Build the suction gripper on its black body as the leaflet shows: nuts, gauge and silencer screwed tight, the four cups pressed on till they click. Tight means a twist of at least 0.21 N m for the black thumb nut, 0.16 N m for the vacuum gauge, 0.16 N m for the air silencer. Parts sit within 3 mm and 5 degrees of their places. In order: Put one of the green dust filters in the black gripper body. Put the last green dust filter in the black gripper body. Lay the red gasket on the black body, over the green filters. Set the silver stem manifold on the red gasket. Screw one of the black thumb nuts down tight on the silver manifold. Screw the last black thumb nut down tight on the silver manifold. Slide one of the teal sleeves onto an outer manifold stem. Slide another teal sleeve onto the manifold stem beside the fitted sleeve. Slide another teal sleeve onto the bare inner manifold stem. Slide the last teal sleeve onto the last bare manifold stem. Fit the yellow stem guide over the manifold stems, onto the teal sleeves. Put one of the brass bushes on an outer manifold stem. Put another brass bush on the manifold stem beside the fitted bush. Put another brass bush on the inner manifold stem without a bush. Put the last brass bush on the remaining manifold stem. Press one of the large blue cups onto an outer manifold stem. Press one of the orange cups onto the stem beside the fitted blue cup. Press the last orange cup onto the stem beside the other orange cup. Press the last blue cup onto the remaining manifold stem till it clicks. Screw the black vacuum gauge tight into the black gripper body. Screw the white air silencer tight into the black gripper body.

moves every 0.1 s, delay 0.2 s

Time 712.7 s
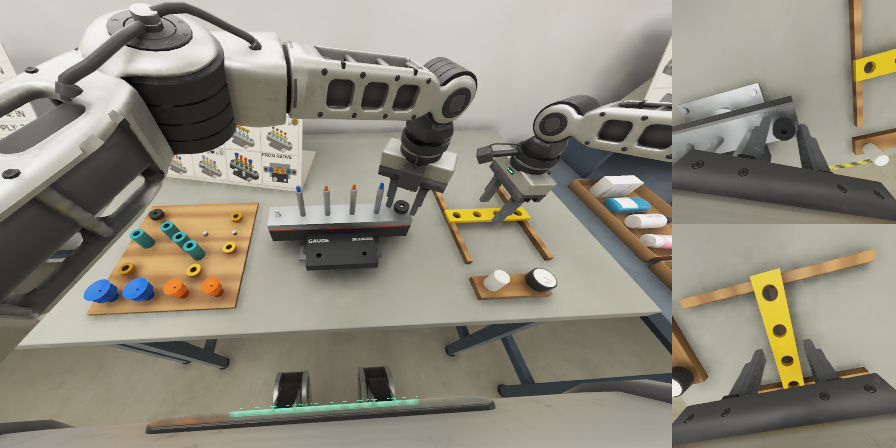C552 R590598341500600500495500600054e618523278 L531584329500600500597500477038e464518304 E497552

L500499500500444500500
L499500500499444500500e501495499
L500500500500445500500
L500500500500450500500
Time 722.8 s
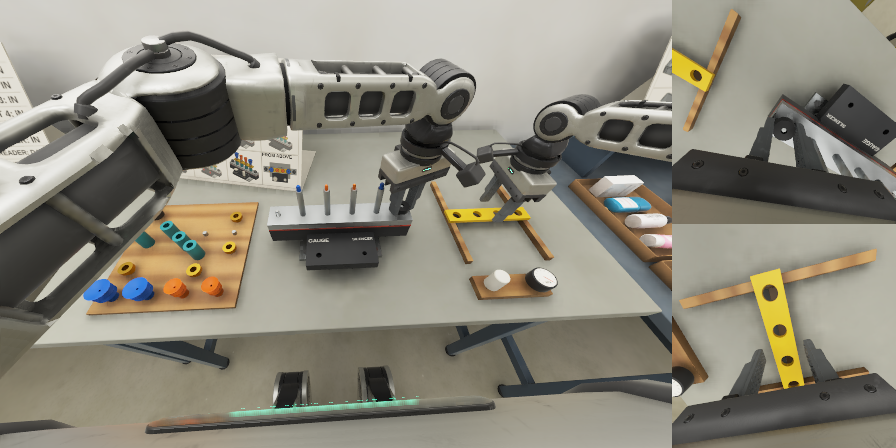C552 R590598341500600500495500600054e618523278 L531584329500600500402500479027e464523305 E497552

L500500501500551500500
L500500501500544500500
L500500501500530500500
L500500501500514500500
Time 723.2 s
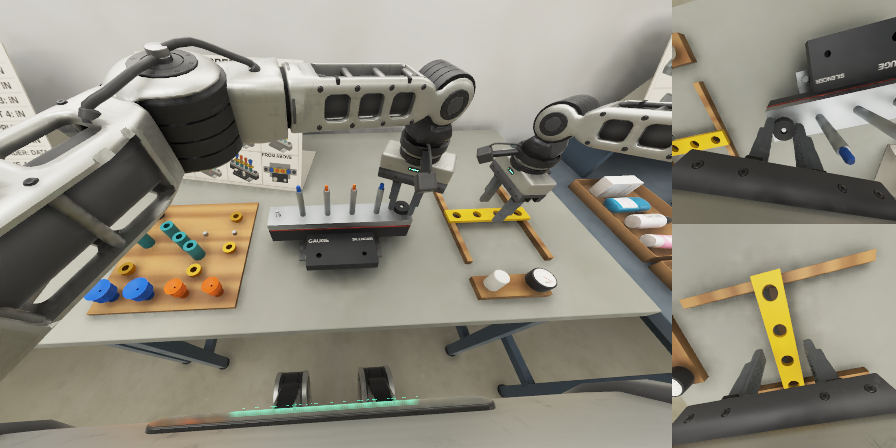C552 R590598341500600500495500600054e618523278 L531584329500600500416500554027e464524305 E497552

hold
hold
L500500501501499500511
hold
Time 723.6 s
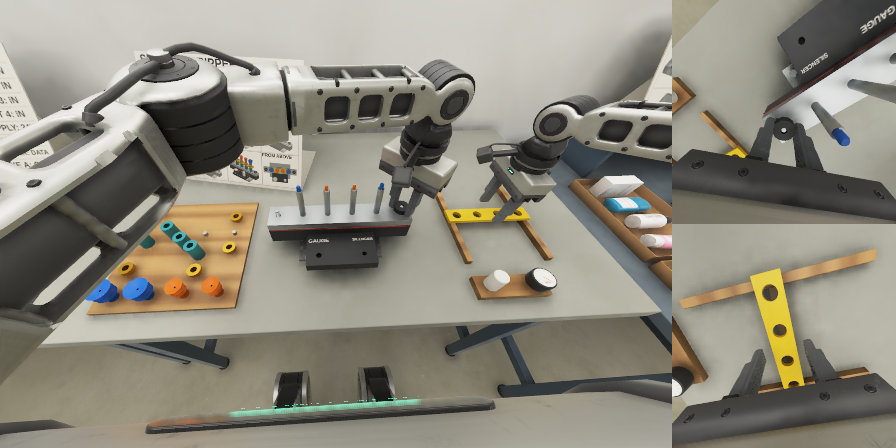C552 R590598341500600500495500600054e618523278 L531584329500600499429500570027e464525305 E497552

hold
hold
L500500499500498500500
L500500499500485500500e502495500
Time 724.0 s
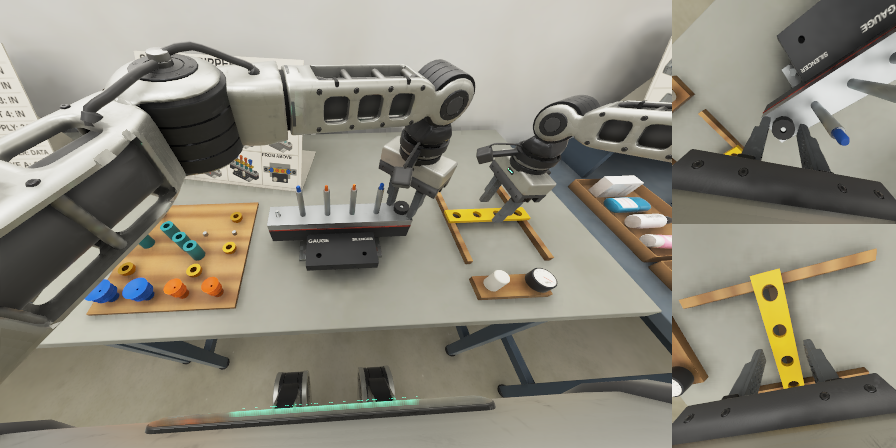C552 R590598341500600500495500600054e618523278 L531584329500600500428500570038e463525305 E497552

L500500500500470500500
L500500500500457500500
L500500500499449500500
L500500500500445500500e502498500
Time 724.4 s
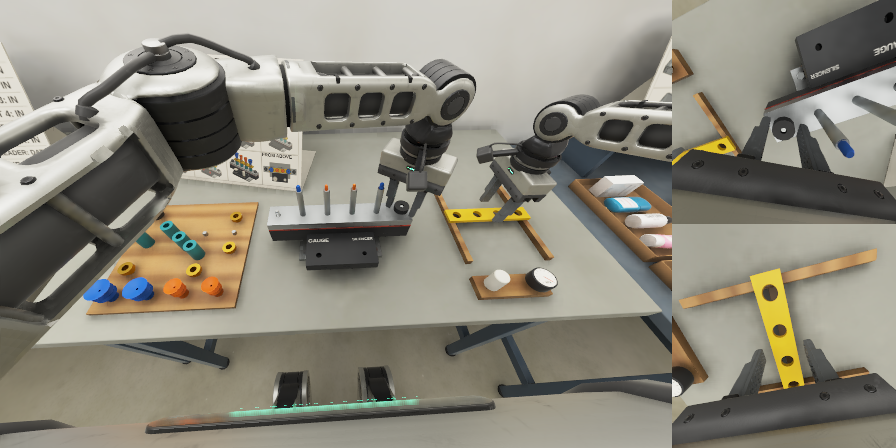C552 R590598341500600500495500600054e618523278 L531584329500600500407500536038e464523305 E497552

L500500500500444500500
L500500500500444500500e499496499
L500500500500444500500
L500499500500444500500
